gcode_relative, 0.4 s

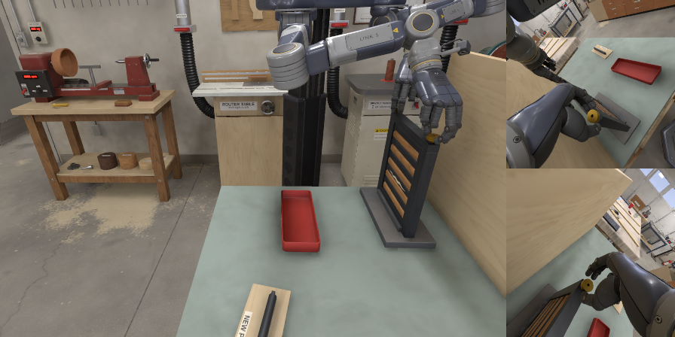R 580 -176 316, 0 1 -100, 93 -37 0, 33, tips 15 23 124, 23 71 125, 6 71 125, -10 40 66, -21 39 59. L 391 -57 313, -1 1 -100, -56 83 1, 33, tips 15 -23 125, 24 -70 126, 6 -71 125, -10 -40 66, -21 -39 59. Base. Camera 945 -838 578, -78 42 -47, 48 87 -3

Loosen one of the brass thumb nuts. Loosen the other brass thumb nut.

T1 G91 G1 X-0.6 Y0.2 Z0.2 A0.0 B-0.1 C-16.4 S32.7
T2 G91 G1 X-0.1 Y-0.3 Z0.8 A-0.3 B-0.2 C-16.4 S32.6
